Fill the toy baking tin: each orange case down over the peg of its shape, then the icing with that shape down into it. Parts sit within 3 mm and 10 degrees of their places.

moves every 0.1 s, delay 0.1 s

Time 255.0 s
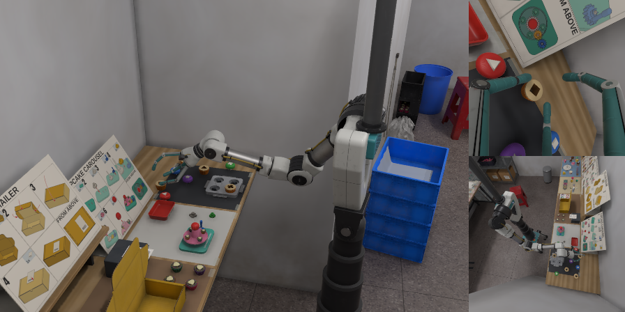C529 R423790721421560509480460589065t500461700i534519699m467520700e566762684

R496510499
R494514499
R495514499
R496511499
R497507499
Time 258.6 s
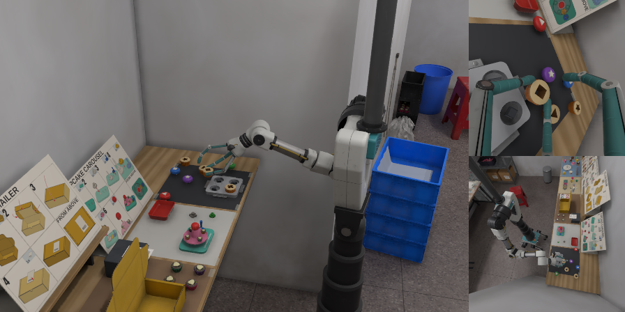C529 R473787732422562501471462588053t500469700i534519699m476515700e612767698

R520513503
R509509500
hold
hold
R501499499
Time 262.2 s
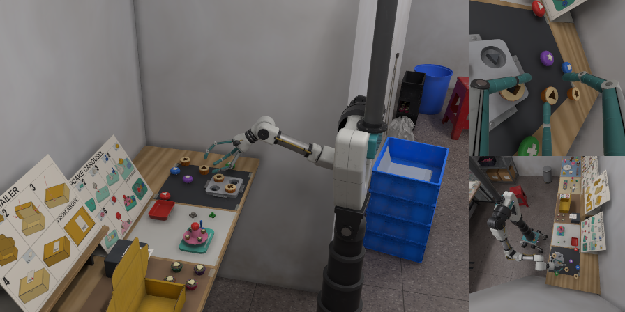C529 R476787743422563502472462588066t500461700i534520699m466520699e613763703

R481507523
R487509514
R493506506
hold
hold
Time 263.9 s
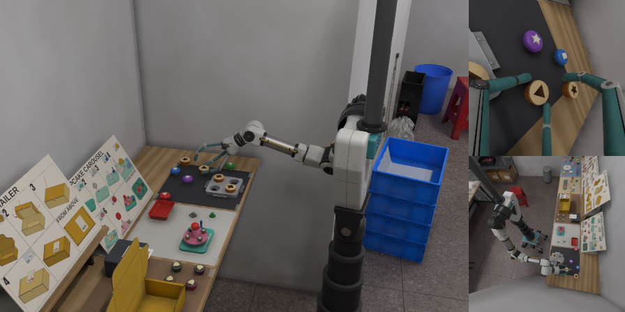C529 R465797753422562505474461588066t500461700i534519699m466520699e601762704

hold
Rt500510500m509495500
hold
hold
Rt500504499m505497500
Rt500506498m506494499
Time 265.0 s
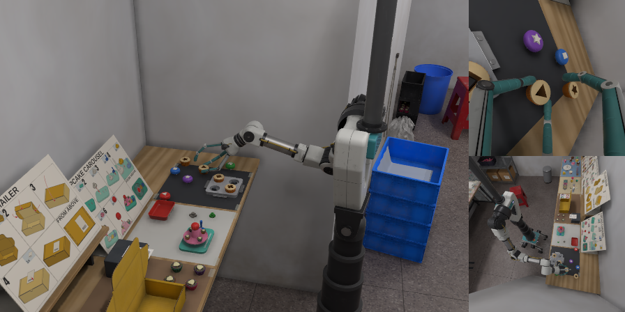C529 R465797753422562505474461588054t500470699i534519699m474517700e601762704

hold
R502490495500502500500
R504482489500504500500
R508475475500508499500
R512474463500512499500
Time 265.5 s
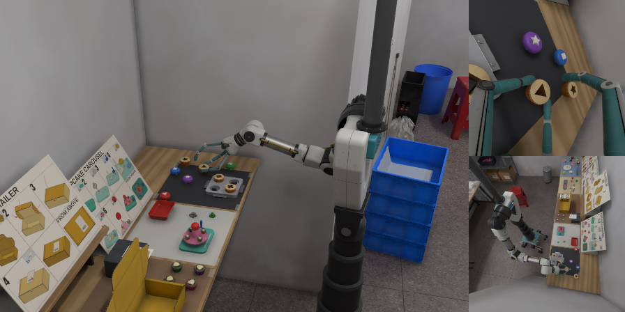C529 R465795752422562506476461589054t500469700i534519699m475516700e601763703

R515477451499517498500
R518482445499520498500
R519488442500522498500
R519495443500522499500
R517502447500520499500
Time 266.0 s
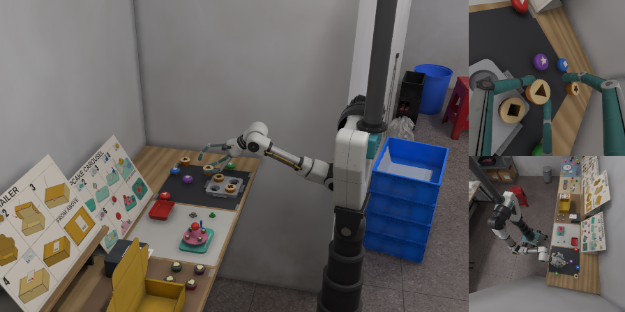C529 R472786734428565524496462593054t500469700i534519699m475516700e603773685

R515509454500518499500
R510514467500513499500
R506515480
R503511491500503500500
hold
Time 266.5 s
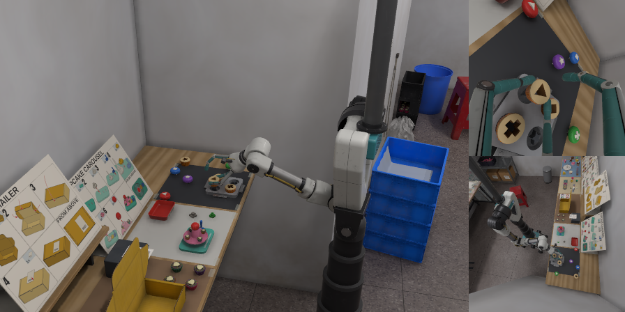C529 R478790718436566540518463591054t500469700i534519699m475516700e603779662

hold
hold
hold
R501500499499500500500
R502500501498500501500
R502501501
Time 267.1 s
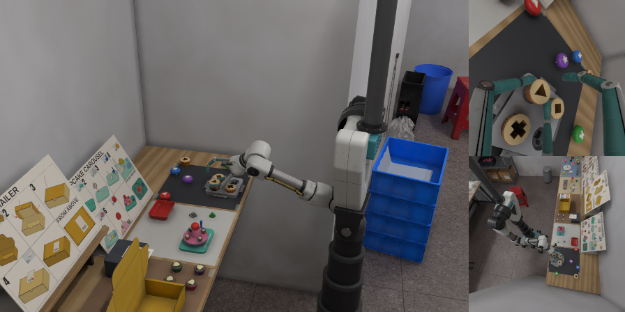C529 R478792717436566539518463591054t500469700i534519699m475516700e604780661

R501501501499500501500
R501502499
R500503499
R501505499
R500505499
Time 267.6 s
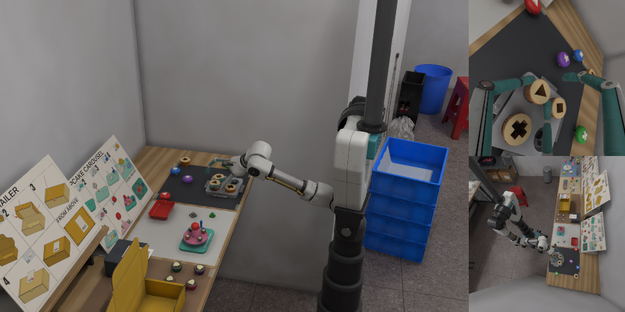C529 R479794718435566538519465592054t500469700i534519699m475516700e604780661

R500505499
R500505499
R501504499
hold
hold
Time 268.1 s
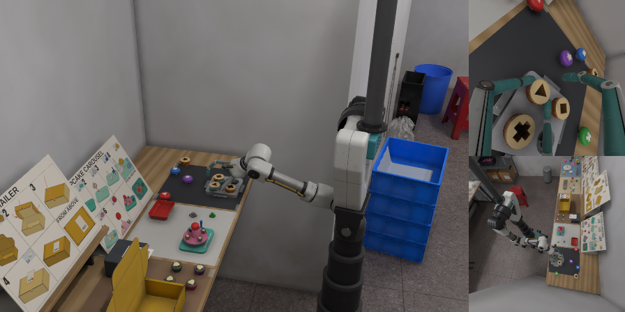C529 R479796718435566538519465592054t500469700i534519699m475516700e605780660

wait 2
Rt500502500m500499500
Rt500501500
Rt500499500m499500500
Ri501501500
Rt500498500i502501500m499500500
Rt500498500i503502500m498500500
Rt500493500i505503500m494503500
Ri503502500m493503499
Rt500496499i501500500
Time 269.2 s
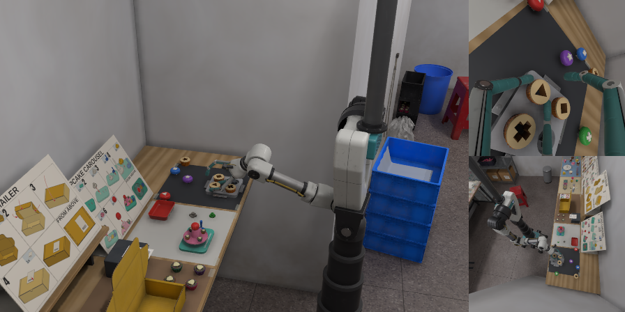C529 R479797718435566538519465592062t500464700i537521699m471518700e605780660

R500497499i498499500m498500500
R499489501i497498500
R496480506500499501500i496498500e493497514
R490472517501497501500t500507499i493496499m508495499
R484470529501496501500t500514497i485491497m517490496
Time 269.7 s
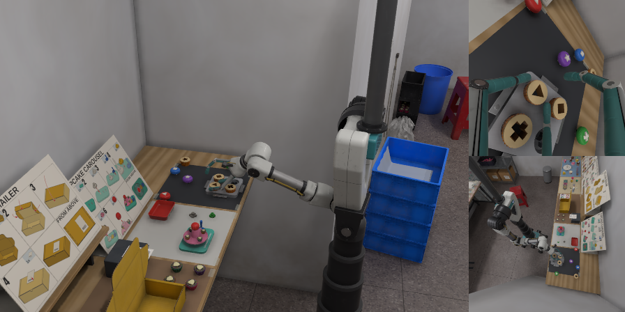C529 R478794718435566538519465592067t500460699i536520699m466519700e604780661

R477474540501495501500t500499500i500500501m498501500
R472480548501494501500
R470486553502493502500t500492502i507505501
R469491554502493502500e478479547
R469495555502493502500
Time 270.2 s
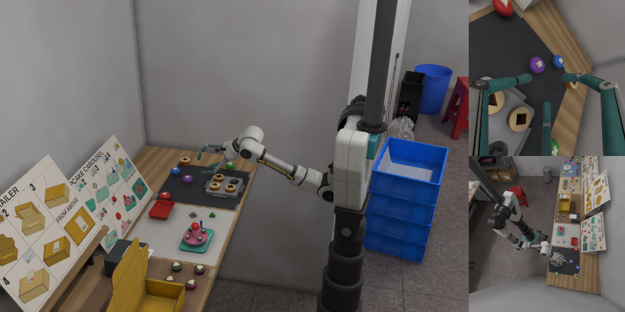C529 R468784736431564534512463592063t500462699i533519700m467519699e594774678

R468499555502493502500
R468503554502493502500
R468506552502494502500
R471508547502494502500
R475510539501495502500
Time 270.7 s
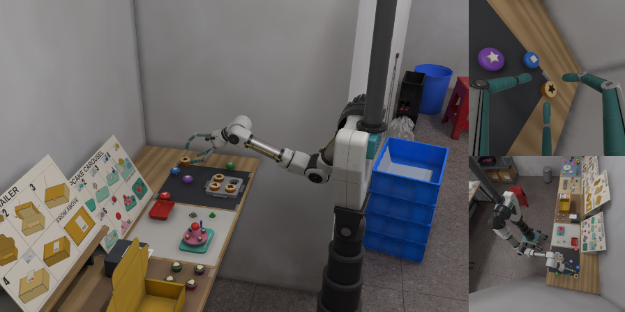C529 R455784757427562529504462592065t500461700i533520699m467519699e584764695

R481511528
R487511518501498501500
R493507508
hold
hold
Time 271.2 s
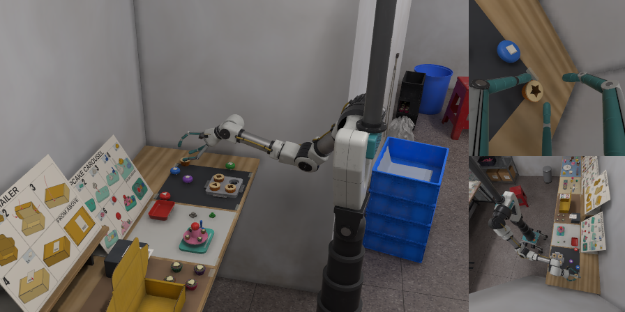C529 R445789771424560526500461592065t500461700i533520699m467519699e576756702

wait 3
R501498498
hold
hold
R500499498
R499504499
R497509500500500499500
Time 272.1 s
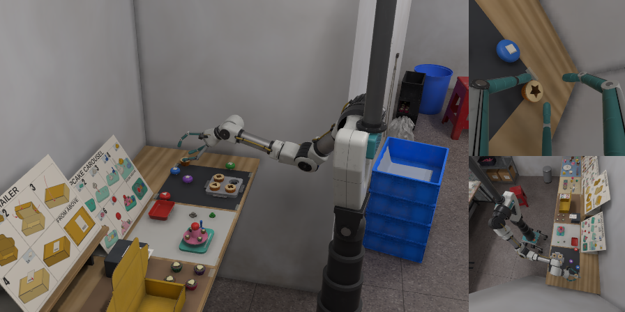C529 R445790772424560526500460592065t500461700i533520699m467519699e575756701

R496513501
R495513501
R496510500
R497507499
hold
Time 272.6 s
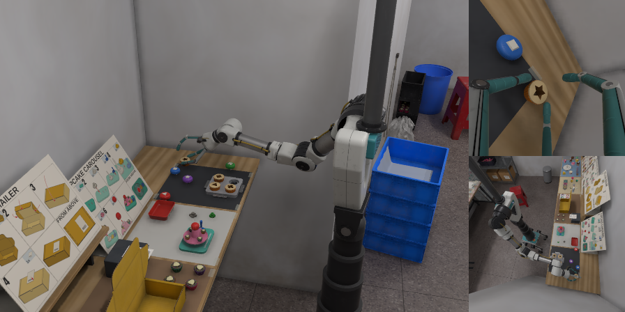C529 R443795772425560526499460592065t500461700i533520699m467519699e573755701

hold
hold
hold
Rt500510500m508495500
hold
hold
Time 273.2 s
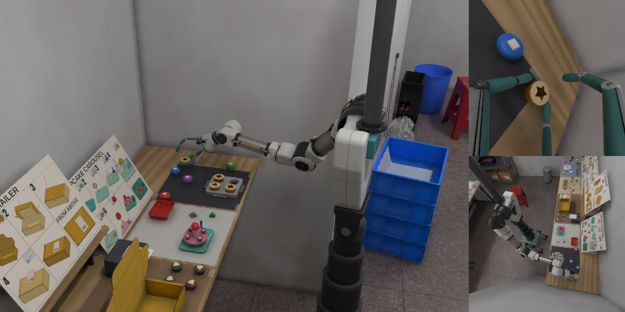C529 R442797772425560526499460592061t500464700i533520699m469518699e572755701

Rt500505500m506496500
Rt500507499m508494499
Rt500508498m510491498
Rt500509497m511488497
Rm511485496
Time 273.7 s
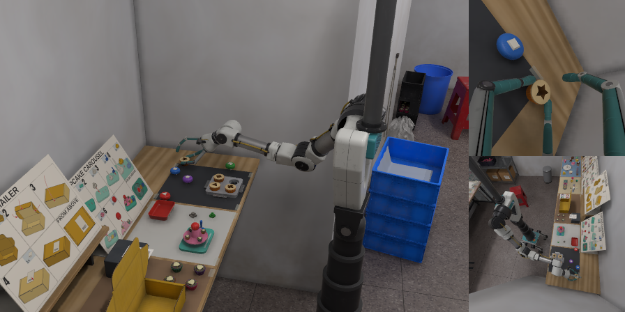C529 R442797772425560526499460592054t500470700i533520699m474518700e572755700

Rt500509498m512482495
hold
hold
R507492495
R514485489500498500500
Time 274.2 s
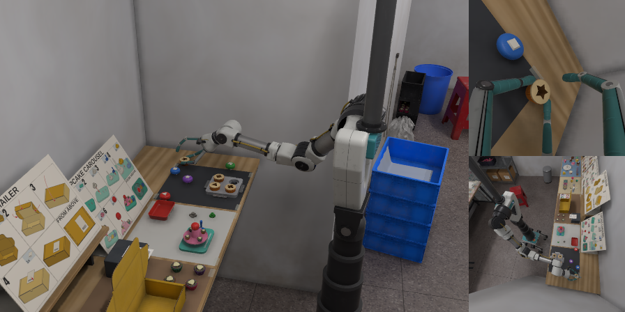C529 R442797772425560526499460592054t500470699i533520699m474516700e572755700

R526480480500496500500
R537478472500495500500
R546481465500494500500e555517503
R551482461500493500500e561515503
R554485459500492500500e563512502
